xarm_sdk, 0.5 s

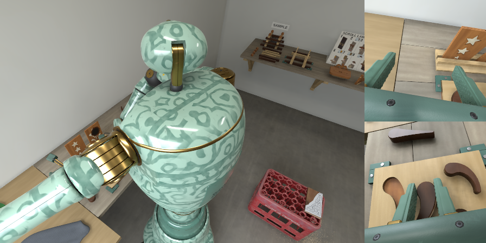R 350 184 834, -20 72 -67, 96 26 0, 28. L 398 330 930, 82 7 -57, 8 -100 -1, 90. Base. Camera -262 324 1667, 47 -53 -71, -73 -69 3
right.set_servo_cartesian([349.6, 184.0, 833.8, 179.9, -48.1, 105.4])
right.set_gripper_position(213)
left.set_servo_cartesian([398.0, 330.2, 930.1, -179.3, -55.1, 4.1])
left.set_gripper_position(698)
base.move(0.0, 0.0, 0.0)

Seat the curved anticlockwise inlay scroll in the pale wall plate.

right.set_servo_cartesian([349.3, 184.1, 826.1, 179.9, -48.0, 105.6])
right.set_gripper_position(131)
left.set_servo_cartesian([398.1, 330.1, 930.1, -179.3, -55.1, 4.0])
base.move(-0.1, 0.1, 0.0)
